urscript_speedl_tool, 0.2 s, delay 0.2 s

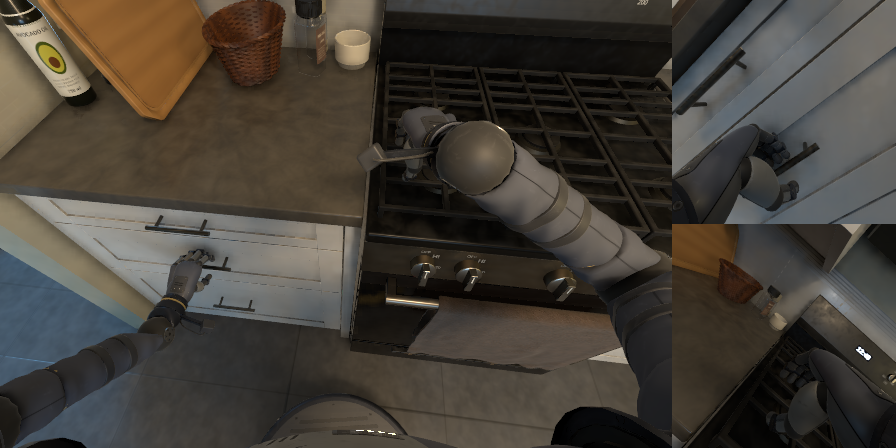R 119 368 405, -1 94 34, -5 -34 94, 52, tips 15 13 124, 21 80 125, 4 80 125, -13 81 122, -27 82 109. L -350 768 400, 7 77 64, -9 64 -76, 33, tips 15 -23 124, 21 -71 126, 4 -71 125, -12 -72 122, -27 -74 109. Base. Camera 1396, 0 81 58, 100 0 0

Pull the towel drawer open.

speedl(in_tool([0.000, 0.000, 0.000, 0.00, 0.00, 0.00]), a=5) # right
rq_move(116) # right
set_thumb([0.000, 0.000, 0.000]) # right
set_index([0.000, 0.000, 0.000]) # right
set_middle([0.000, 0.000, 0.000]) # right
set_ring([0.000, 0.000, 0.000]) # right
set_little([0.000, 0.000, 0.000]) # right
speedl(in_tool([0.000, 0.000, 0.000, 0.00, 0.00, 0.00]), a=5) # left
rq_move(180) # left
set_thumb([-0.001, -0.016, 0.000]) # left
set_index([0.000, 0.025, 0.002]) # left
set_middle([0.000, 0.021, 0.000]) # left
set_ring([0.000, 0.029, 0.000]) # left
set_little([-0.001, 0.021, 0.000]) # left
set_base([0.000, 0.000, 0.00])
